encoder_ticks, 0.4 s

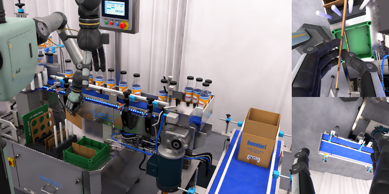R joints -30 147 61 109 -84 48 65, 446 -190 840, 0 0 -100, 0 100 0, 126, tips 0 -75 145, 23 74 147, 0 74 147, -23 74 147. L joints 27 96 -88 110 -41 -9 -34, 139 533 318, -20 -2 -98, 66 74 -15, 0, tips 0 8 144, 23 -7 146, 0 -7 146, -23 -7 146. Torso joints 922. Base. Camera 660 -1035 1146, -4 91 -40, 100 6 4
1711,3716,2745,3288,1094,2595,2792,126,0,-75,145,23,74,147,0,74,147,-23,74,147,2352,3142,1043,3295,1585,1941,1666,0,0,8,144,23,-7,146,0,-7,146,-23,-7,146,922,0,0,2048

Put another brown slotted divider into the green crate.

1711,3715,2745,3289,1093,2595,2792,126,0,-75,145,23,74,147,0,74,147,-23,74,147,2386,3008,1098,3087,1507,2028,1803,0,0,-14,132,23,5,141,0,6,141,-23,4,141,922,0,0,2048
